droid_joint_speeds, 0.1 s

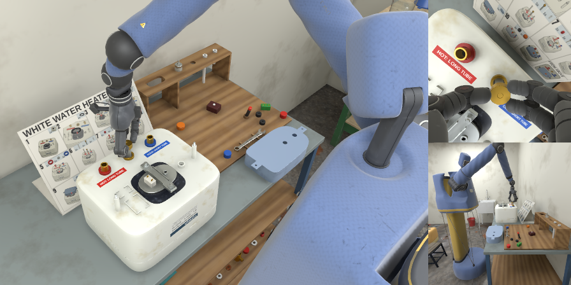R joints 127 4 -125 106 -52 25 -125, 685 99 249, 2 -3 -100, 70 -72 3, 21, tips 0 -24 159, 15 20 160, -15 20 160. Torso joints 705. Base. Camera -83 527 1113, 50 -51 -70, -67 -74 7

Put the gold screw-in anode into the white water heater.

[-0.10, -0.04, -0.05, -0.01, 0.04, -0.10, 0.02, 0.96, 0.000, 0.000, 0.000, 0.000, 0.000, 0.000, 0.000, 0.000, 0.000, 0.002, 0.000, 0.000, 0.00]
